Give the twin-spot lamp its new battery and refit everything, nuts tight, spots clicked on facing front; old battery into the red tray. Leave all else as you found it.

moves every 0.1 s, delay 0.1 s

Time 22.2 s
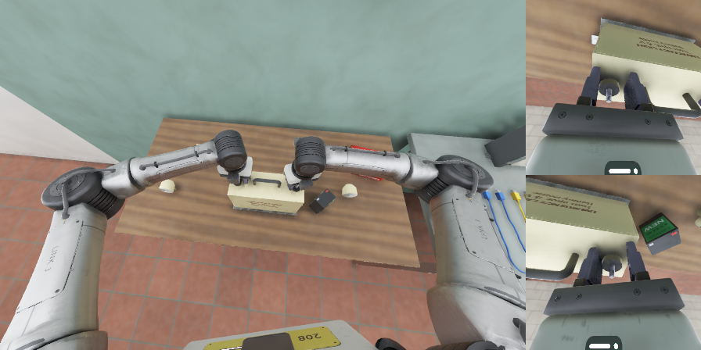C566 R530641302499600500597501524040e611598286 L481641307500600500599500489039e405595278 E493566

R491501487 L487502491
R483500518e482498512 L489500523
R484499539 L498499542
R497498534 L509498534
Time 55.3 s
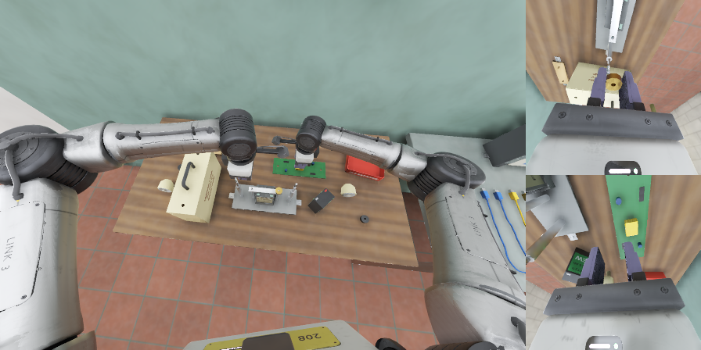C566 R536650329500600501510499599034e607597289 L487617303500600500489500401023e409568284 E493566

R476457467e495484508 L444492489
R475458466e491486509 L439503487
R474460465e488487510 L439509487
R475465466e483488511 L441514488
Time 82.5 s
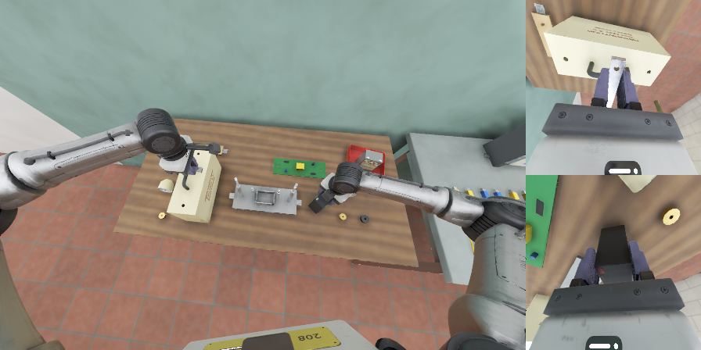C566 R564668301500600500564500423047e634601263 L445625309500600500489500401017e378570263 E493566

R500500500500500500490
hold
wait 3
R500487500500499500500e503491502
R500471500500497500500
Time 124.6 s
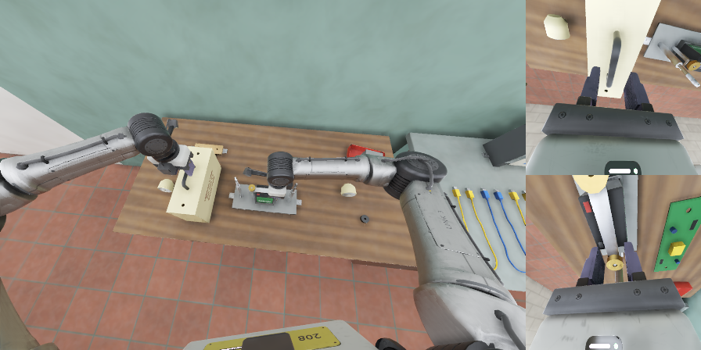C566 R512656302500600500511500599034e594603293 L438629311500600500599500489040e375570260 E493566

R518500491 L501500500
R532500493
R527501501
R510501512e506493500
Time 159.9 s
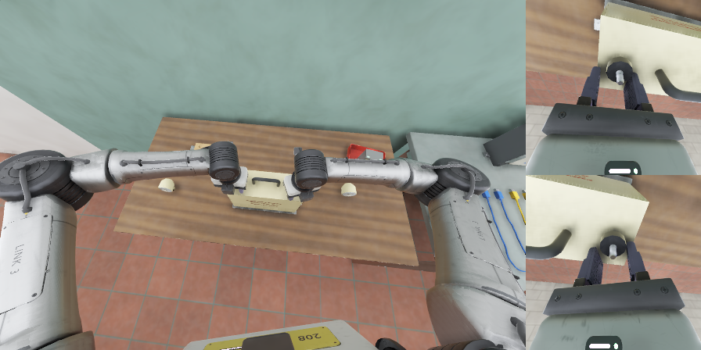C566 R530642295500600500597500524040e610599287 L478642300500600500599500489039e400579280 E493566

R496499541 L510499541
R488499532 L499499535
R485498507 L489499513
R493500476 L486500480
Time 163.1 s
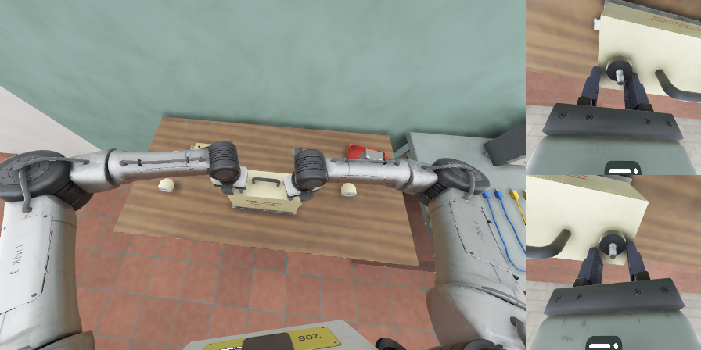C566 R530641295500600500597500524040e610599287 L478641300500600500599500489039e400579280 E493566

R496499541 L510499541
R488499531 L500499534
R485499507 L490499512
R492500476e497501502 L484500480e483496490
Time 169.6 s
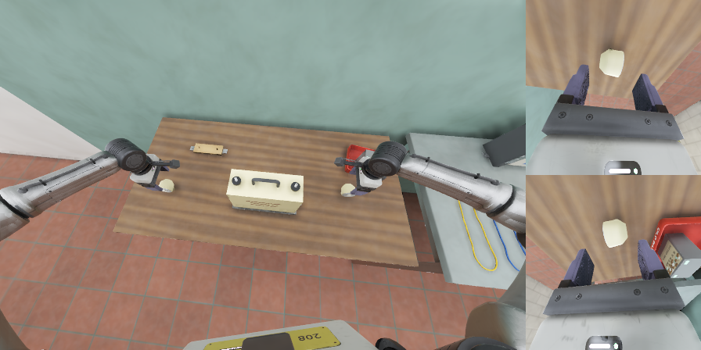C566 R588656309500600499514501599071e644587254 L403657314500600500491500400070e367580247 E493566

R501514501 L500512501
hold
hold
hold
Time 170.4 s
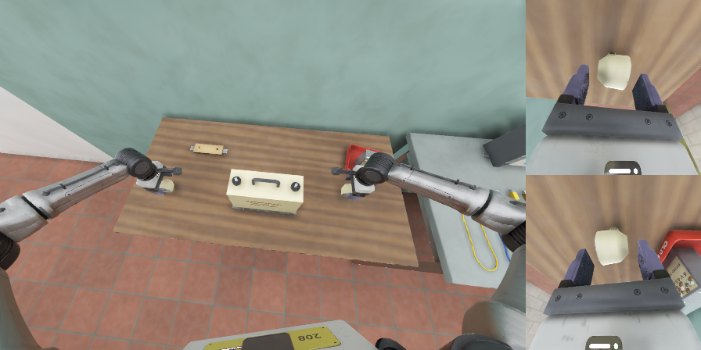C566 R590671309500600499510501600071e642591255 L400671314500600499489499401070e369585249 E493566

R500524500 L500524500e506510505
R500517500 L500517501
R500509500 L500509500
R500503500 L500503500
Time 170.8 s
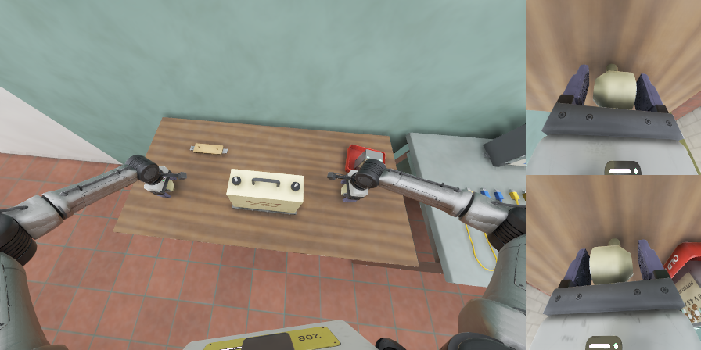C566 R590680309500600500509500600071e640596257 L400680314500600499489499401070e372590252 E493566

hold
R500499500501500500460 L500500500501501500460
R500499500500500500460 L500500500501501500460
R500500500500500500460 L500500499500500500460
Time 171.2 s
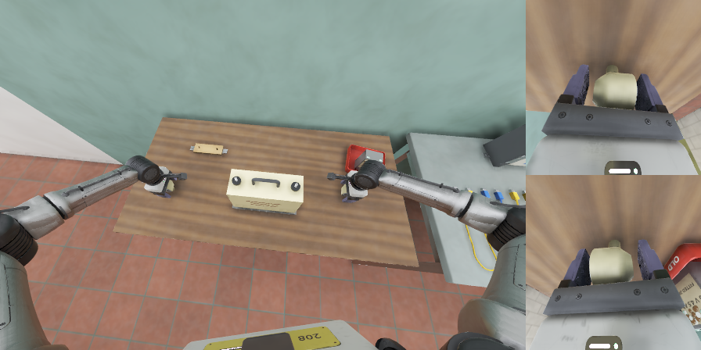C566 R590680309500600500509500600071e640596257 L400680314500600500488500401070e372590251 E493566

hold
R500500500500500500460
R500500500500500500460 L500500501500500500460
R500500500500500500460 L500500500500500500460
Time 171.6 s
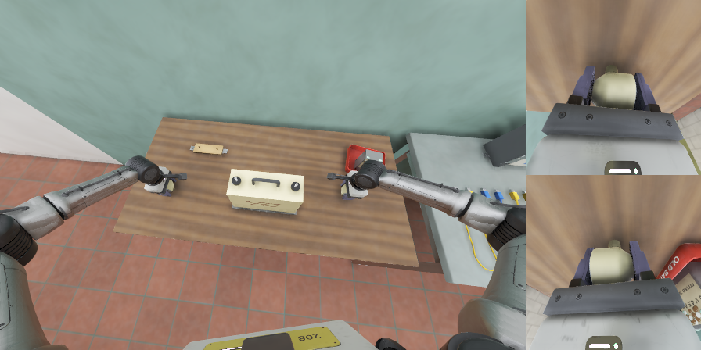C566 R590680309500600500509500600048e640596257 L401680314500600500489500401050e372590251 E493566

R500500500500500500490 L500500500500500500460
R500500500500500500490 L500500500500500500490
R500500500500500500490 L500500500500500500490
L500500500500500500490
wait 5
R499486500 L502486500
R495471499 L506472499
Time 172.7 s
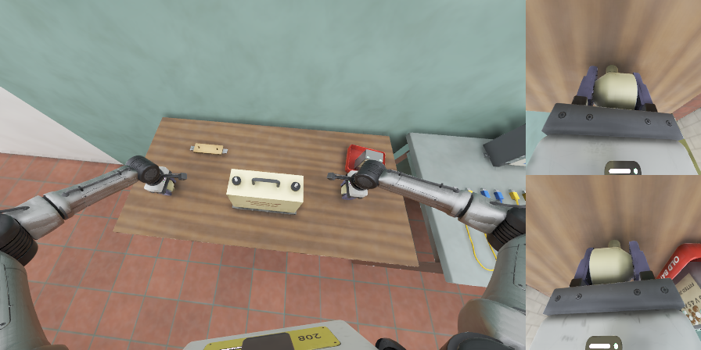C566 R590680309500600500509500600047e640596257 L401680314500600500489500401047e372590251 E493566

R484459498 L518460499
R472454496 L531456497
R464452495 L541456496e502481508
R459454494 L546459495e506481513
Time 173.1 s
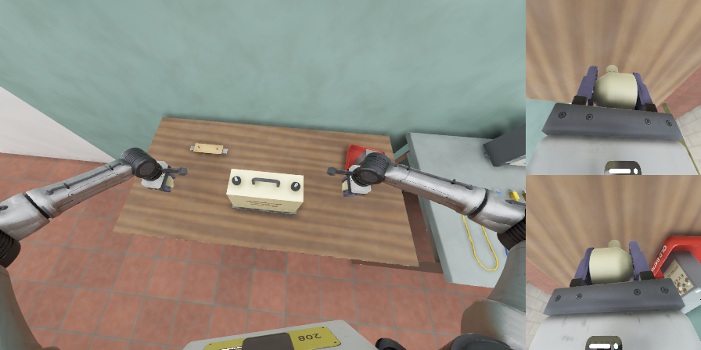C566 R583664308500600500509500600047e642592257 L408665313500600500489500401047e369584250 E493566

R456457494e486494524 L549462495
R454459494499501500500 L550464495
R453460494 L551465495
R452461493 L551465494
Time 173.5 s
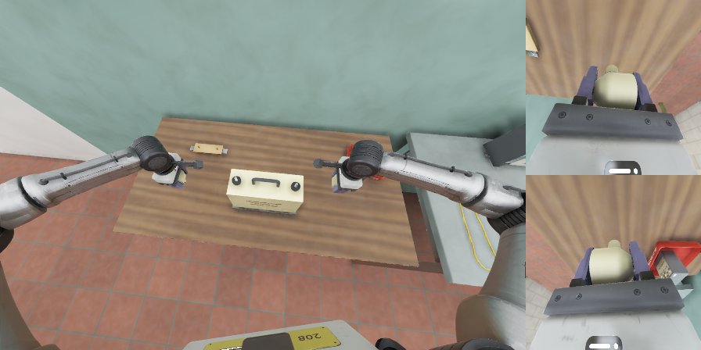C566 R565645305500600500510500599047e636589266 L428648311500600500489500401047e373576257 E493566

R452462493 L552467494
R452463492500500500500 L552467494e525485526
R453466493 L553468494e528483527
R455471494 L553469495500499500500
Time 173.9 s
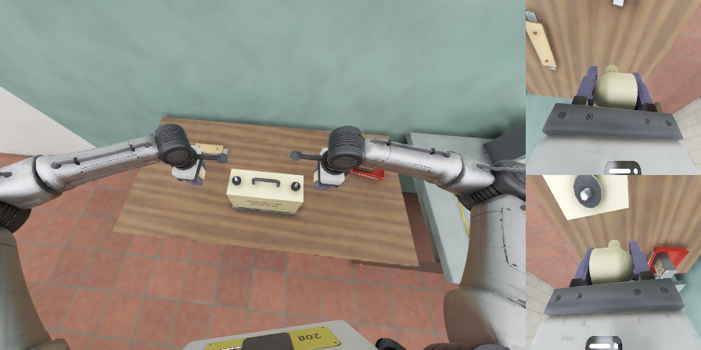C566 R544629302500600500511500599047e623588281 L451634308500600500489500401047e382571267 E493566

R466484495 L551473494
R478496496 L548476494
R489508498 L538487495
R496513500 L525499498e519496511
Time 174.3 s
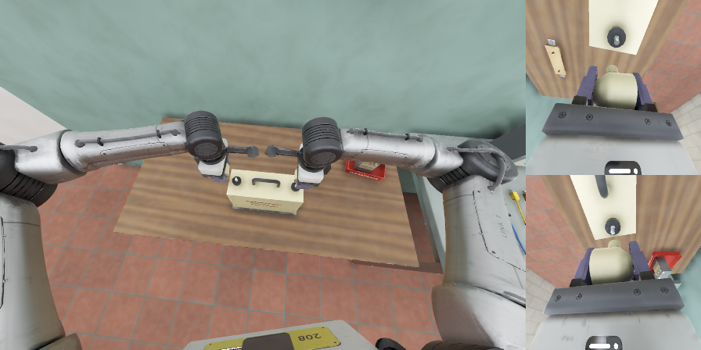C566 R529621300500600500510500599047e610587291 L472622306499600500490500401047e396566278 E493566

R500510500 L512509499e511502506
L503513500
L500509500500500499500
hold
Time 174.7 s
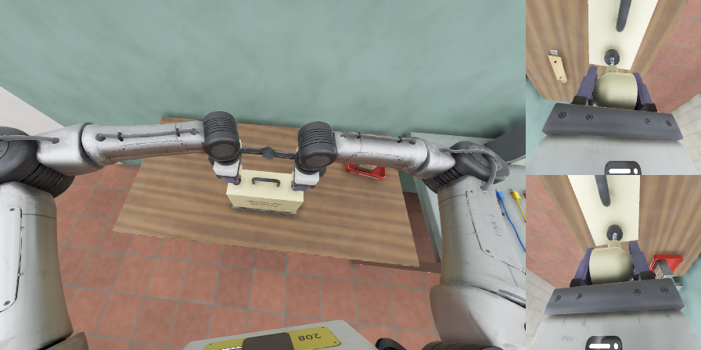C566 R529624300500600500511500599047e609589291 L479623305500600500489500401047e402565281 E493566

hold
R500503501 L499503500
R500505501 L498505500500501500500
R500505500 L499506500
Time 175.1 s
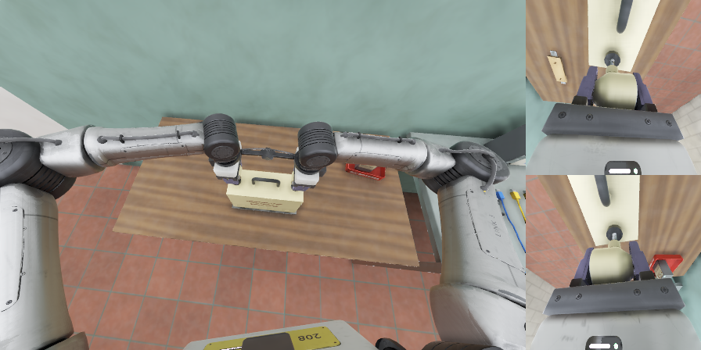C566 R529625300500600500511500599047e609589291 L479624305500600500489500401047e402566281 E493566

R499505500 L500506500
R500505500 L500506500
R500505500 L500505500
R500506500 L500505501
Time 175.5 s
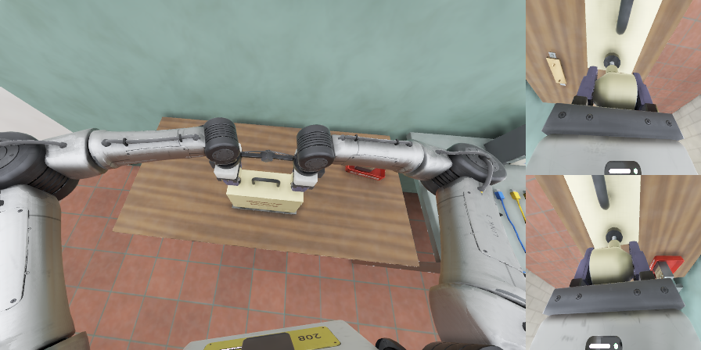C566 R528627300500600500511500599047e609590290 L479627305500600500489500401047e402568281 E493566

R500505500e501499499 L500505501
R500503500
R500503500 L500503500
hold
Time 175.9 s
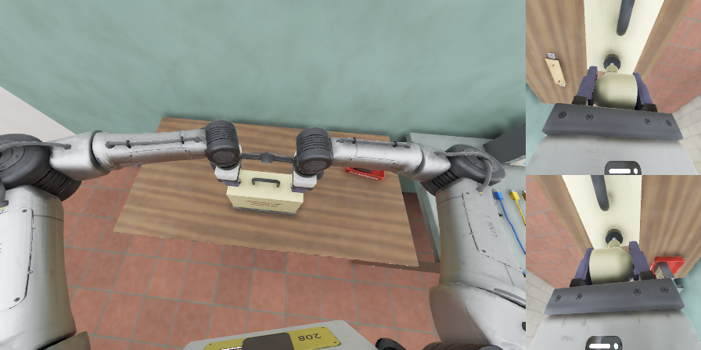C566 R528629300500600500511500599047e609591290 L479629305500600500489500401047e402569281 E493566

hold
R500506500 L500506500
R500509500 L500509500
R500511500 L500511500
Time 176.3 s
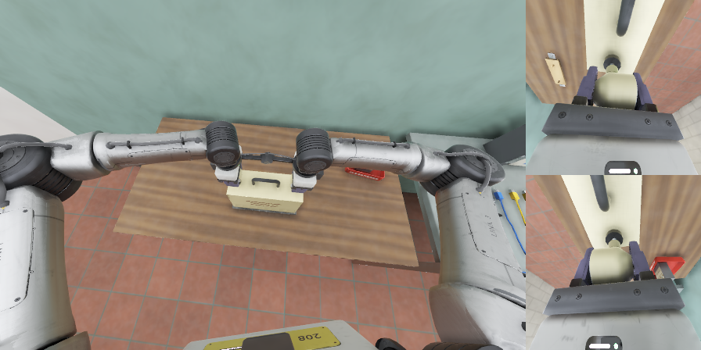C566 R528630300500600500511500599047e609591290 L479630305500600500489500401047e402569281 E493566

R500511500 L500511500
R500514500 L500514500
R500515500 L500515500
R500515500 L500515500
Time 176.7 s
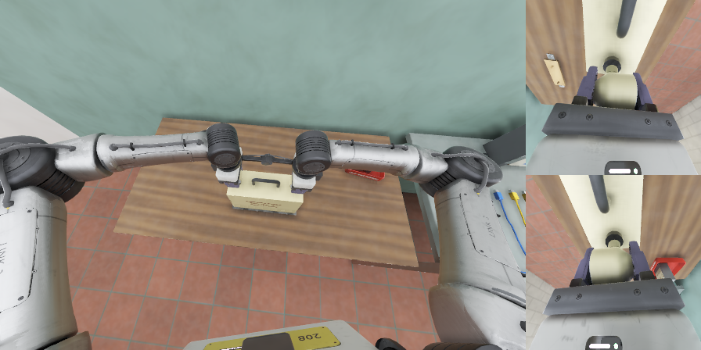C566 R528631300500600500510500599047e609592290 L479632305500600500489500401047e402571281 E493566

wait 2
R500508500 L500508500
R500504500 L500504500
R500501500 L500501500
R500498500 L500498500
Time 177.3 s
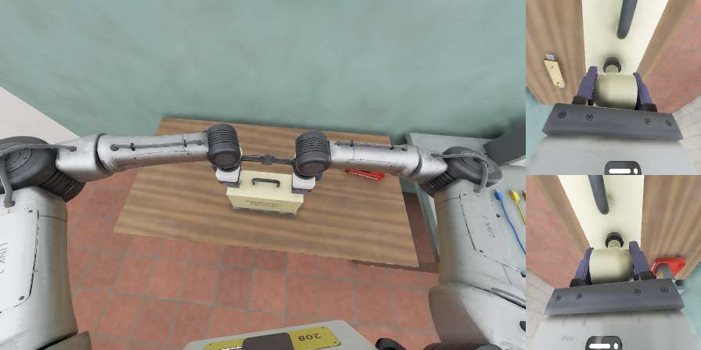C566 R528632300500600500510500599047e609592290 L479632305500600500489500401047e402571281 E493566

R500497500 L500497500
hold
hold
R500498500 L500498500
R500500500500499500525 L500500500500500500525
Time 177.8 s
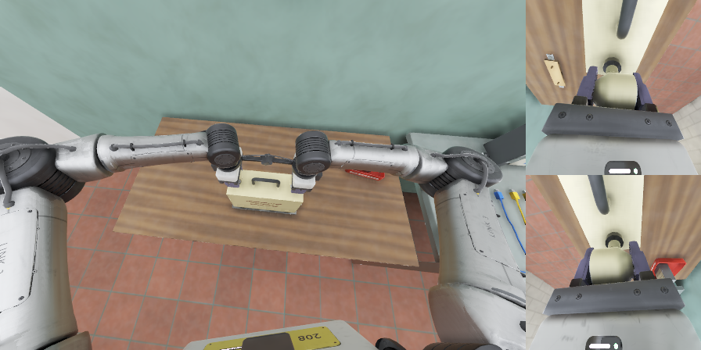C566 R528632300500600500511500599047e609592290 L479632305500600500489500401047e402571281 E493566

hold
R500500500500500500500
hold
hold
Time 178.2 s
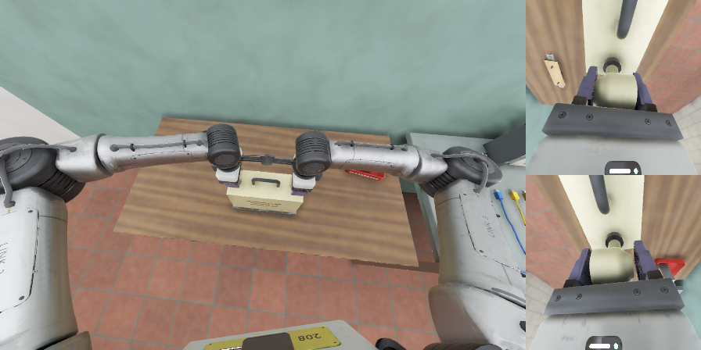C566 R528632300500600500510500599064e609592290 L479632305500600500489500401052e402571281 E493566

hold
hold
hold
R500499500 L500498500
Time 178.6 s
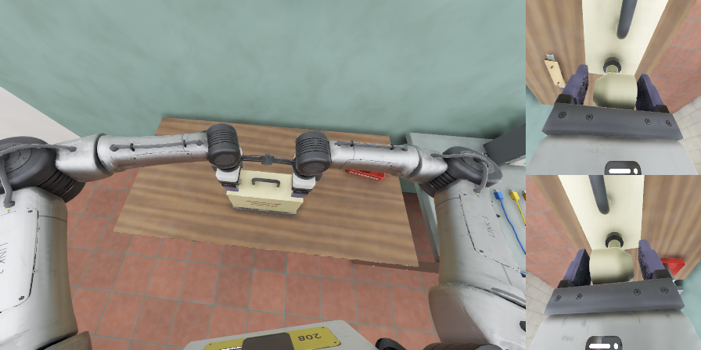C566 R528632300500600500510500599072e609592290 L479632305500600500489500401072e402571281 E493566

R500490500 L500489500
R500478500 L500478500
R500464501 L500465501
R500456501 L499457501e499473498
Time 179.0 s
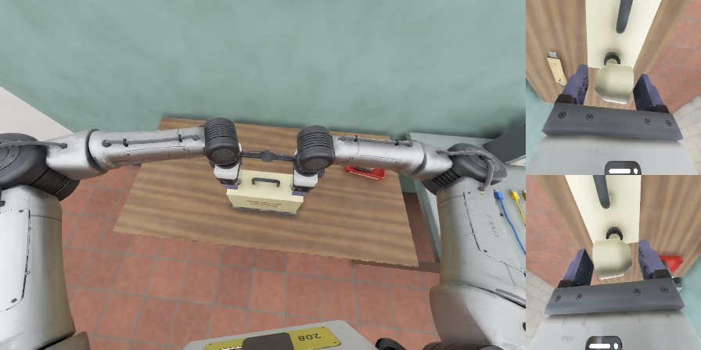C566 R528625300500600500510500599072e609590290 L479625305500600500489500401072e401568281 E493566

R502454500e499470506 L498454501
R504458500e502463504 L496458501
R506468500e506469500 L495467501
R506480500500501500500 L495479501499499500500
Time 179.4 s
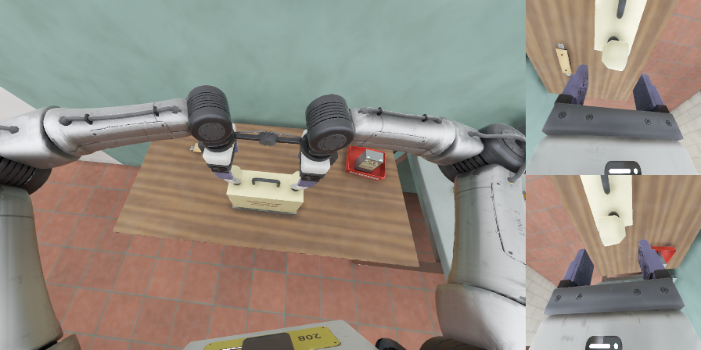C566 R530606300500600500510500599072e609577293 L477606306500600500489500401072e400557279 E493566

R503490499 L497490501
L498499500
hold
L500500500
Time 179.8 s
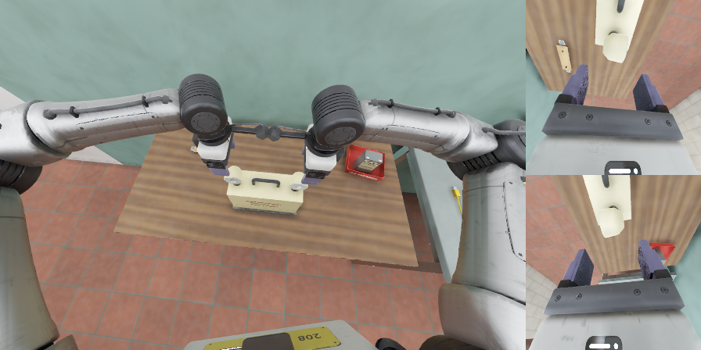C566 R531603300500600500511500599072e610574292 L476603306500600500489500401072e399555278 E493566

hold
hold
hold
hold
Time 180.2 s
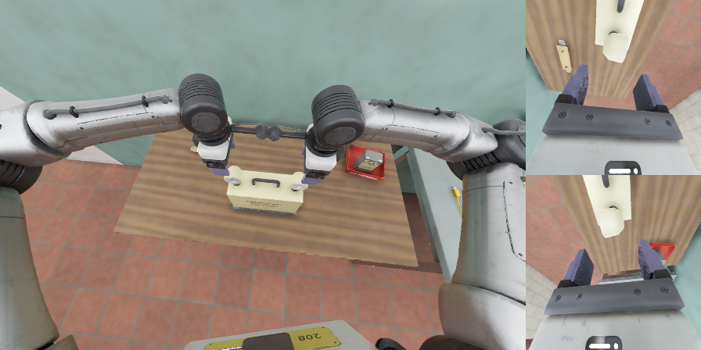C566 R531603300500600500511500599072e610574292 L476603306500600500489500401072e399555278 E493566

hold
hold
hold
hold
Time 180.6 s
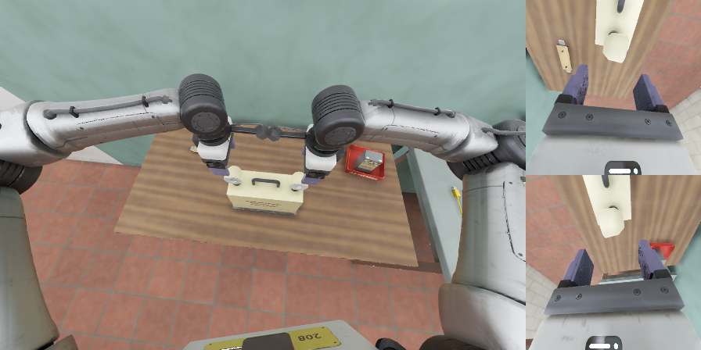C566 R531603300500600500511500599072e610574292 L476603306500600500489500401072e399555278 E493566

done
